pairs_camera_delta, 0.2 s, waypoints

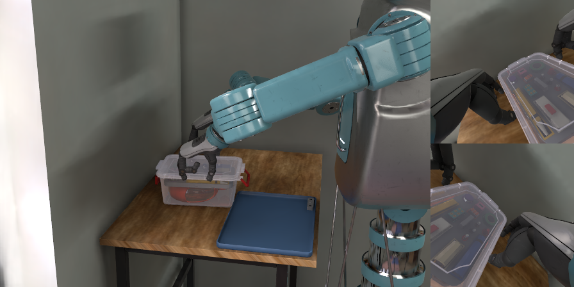R -28 25 1589, -1 95 31, -100 -4 9, 32, tips 15 15 125, 15 80 126, 6 44 74. L -48 83 1412, 2 82 57, 99 4 -9, 32, tips 15 -15 124, 15 -79 126, 6 -44 75. Base. Camera 598, 1 -95 -30

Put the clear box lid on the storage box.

R: position x=+1 y=+3 z=-2 rotation rx=-0.3 ry=+0.1 rz=-0.1 grip=+1 thumb thumb_x=+5 thumb_y=+0 thumb_z=+0 index index_x=+1 index_y=+0 index_z=+0 middle middle_x=+0 middle_y=+0 middle_z=+0 | L: position x=+1 y=-1 z=+2 rotation rx=+0.3 ry=+0.0 rz=-0.2 grip=+1 thumb thumb_x=+5 thumb_y=+1 thumb_z=+0 index index_x=+0 index_y=+0 index_z=+0 middle middle_x=+0 middle_y=+1 middle_z=-1 | base forward=+0 left=+0 turn_left=+0.0
